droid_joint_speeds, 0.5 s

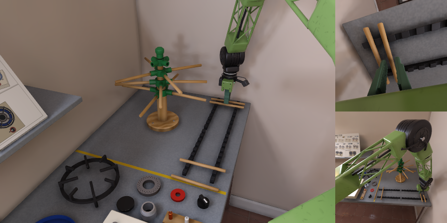R joints 17 64 93 0 23 121, 886 -252 32, 0 0 -100, -67 74 0, 21. Torso joints 871. Base. Camera 24 465 688, 76 -35 -54, -43 -90 -3

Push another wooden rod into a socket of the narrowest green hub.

[0.00, 0.07, -0.03, 0.00, -0.04, 0.00, 0.80, 0.000, 0.000, 0.000, 0.000]
